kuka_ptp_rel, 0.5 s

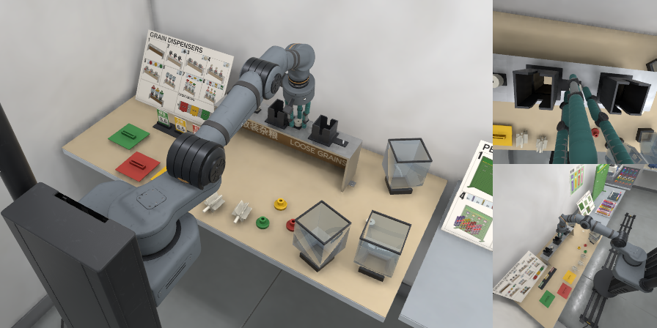R joints 13 -14 73 40 -14 63 -66, 797 -19 186, 24 4 -97, 72 -67 15, 34. Torso joints 861. Base. Camera -351 -510 1164, 62 38 -69, 52 -86 -1

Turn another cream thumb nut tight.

PTP_REL {A1 2.20, A2 -2.89, A3 1.01, A4 -2.20, A5 -0.70, A6 1.38, A7 -60.26}
